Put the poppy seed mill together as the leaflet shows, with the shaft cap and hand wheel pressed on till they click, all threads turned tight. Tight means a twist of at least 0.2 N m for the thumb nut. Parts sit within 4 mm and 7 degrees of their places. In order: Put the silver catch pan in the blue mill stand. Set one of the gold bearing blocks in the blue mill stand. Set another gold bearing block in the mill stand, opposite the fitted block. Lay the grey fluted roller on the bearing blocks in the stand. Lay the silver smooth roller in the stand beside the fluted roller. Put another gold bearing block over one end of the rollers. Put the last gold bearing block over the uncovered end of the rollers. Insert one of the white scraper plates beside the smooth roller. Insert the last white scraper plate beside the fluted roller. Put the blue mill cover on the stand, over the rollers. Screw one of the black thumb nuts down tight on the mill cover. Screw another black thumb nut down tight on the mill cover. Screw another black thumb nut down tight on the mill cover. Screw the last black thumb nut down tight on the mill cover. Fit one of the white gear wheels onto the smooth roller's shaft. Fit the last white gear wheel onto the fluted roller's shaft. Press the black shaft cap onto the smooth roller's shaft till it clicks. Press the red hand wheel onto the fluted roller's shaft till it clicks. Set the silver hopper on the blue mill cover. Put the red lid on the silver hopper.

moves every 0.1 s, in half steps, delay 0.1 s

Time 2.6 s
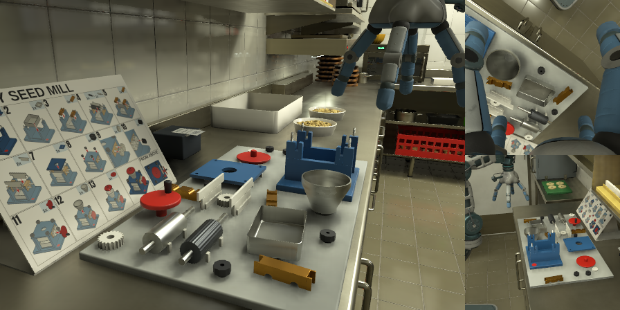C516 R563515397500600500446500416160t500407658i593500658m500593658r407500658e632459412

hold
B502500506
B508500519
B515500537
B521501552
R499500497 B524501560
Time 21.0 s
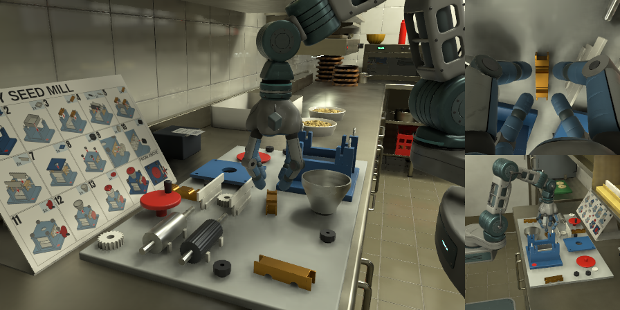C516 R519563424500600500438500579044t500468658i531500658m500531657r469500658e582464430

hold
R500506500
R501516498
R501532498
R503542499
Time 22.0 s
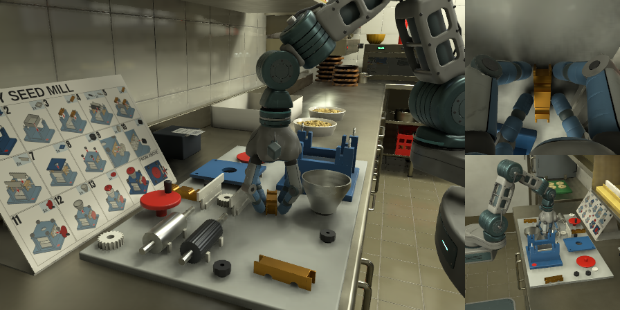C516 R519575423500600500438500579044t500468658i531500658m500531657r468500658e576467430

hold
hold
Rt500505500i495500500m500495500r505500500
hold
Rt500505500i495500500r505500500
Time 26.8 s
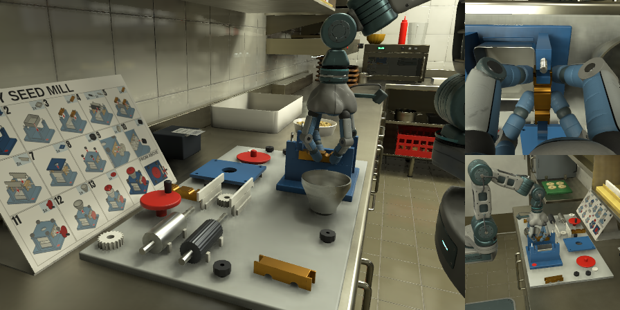C516 R552558449500600500408500462031t500475656i525500657m500525657r475500657e615459436

R500498500
hold
R500500500t500509496i484501492m501484492r516501492
Rt500503499i494500498m500494498r505500498
Rt500499500i501500500m500501500r499500500
Rt500497500i503500500m500503500r497500500
Rt500495500i505500500m500505500r495500500
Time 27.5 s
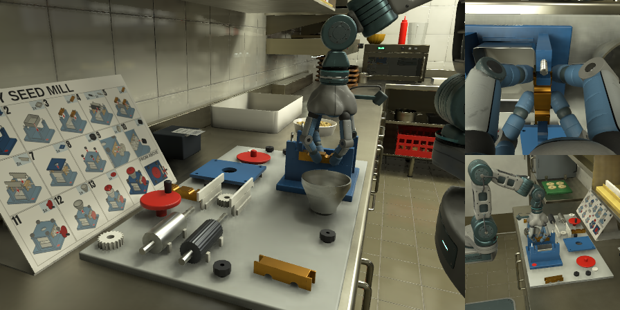C516 R552558449500600500408500462035t500473657i527500657m500527657r473500657e615459437

Rt500492500i508500500m500508500r492500500
Rt500492500i508500500m500508500r492500500
Rt500496500i505500500m500505500r496500500
Ri501500500m500501500
R500494500
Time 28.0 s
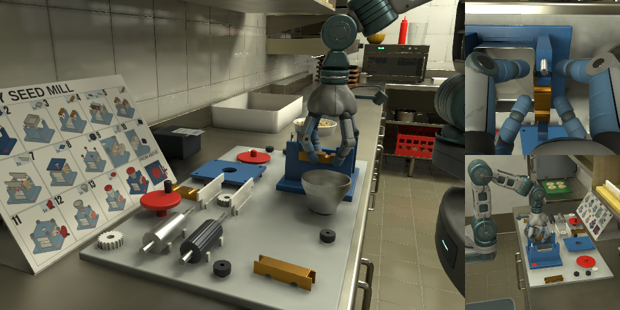C516 R552558449500600500408500462051t500465657i535500657m500535657r465500657e615459437

R500486500
R500468500
R500452500t500500501
R500452500
R500466500
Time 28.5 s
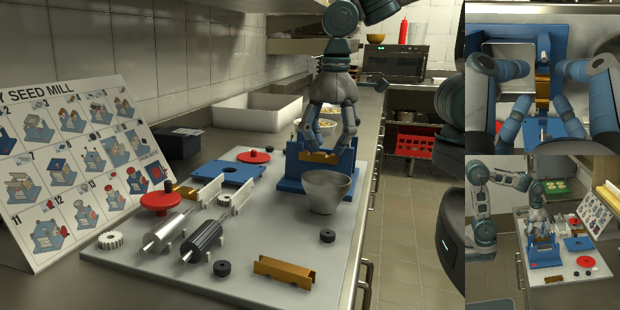C516 R552550449500600500408500462050t500465657i534500657m500534657r465500657e618459436

R500482500
R500494500
hold
hold
R493494500t500497499i503500500m500503500r497500500
R485484497t500497499
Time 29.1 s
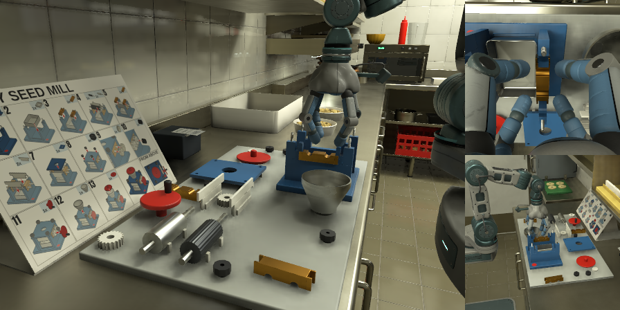C516 R552547449500600500408500462050t500465658i534500657m500534657r465500657e619459435

R466474497500502500500t500498500
R447470494
R423474490500502500500
R407486489e417508510
R399504489500502500500
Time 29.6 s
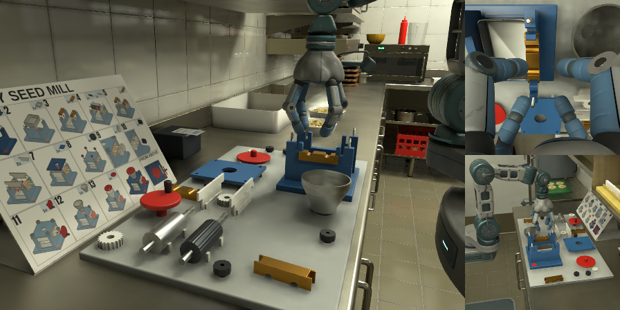C516 R538540448500600500407500463055t500463657i537500657m500537657r462500657e605460437

R398520491
R397532490502502501500
R398538488502504501500
R399538489
R397540490501502503500
